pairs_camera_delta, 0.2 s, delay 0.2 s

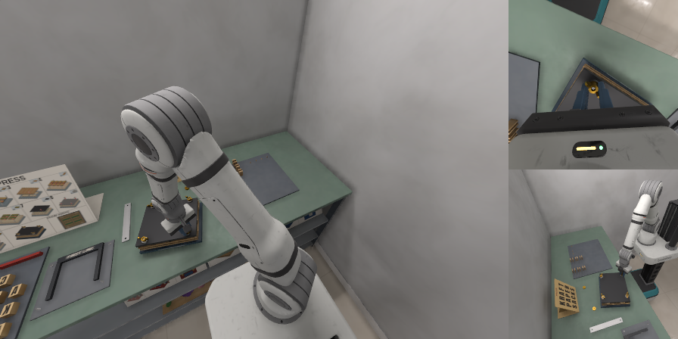R -284 256 711, 0 70 71, -64 55 -54, 18. Base. Camera 1644, 0 -70 -71

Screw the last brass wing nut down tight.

position x=-1 y=-1 z=+0 rotation rx=+0.0 ry=+11.9 rz=+11.9 grip=+15 | base forward=+0 left=+0 turn_left=+0.0
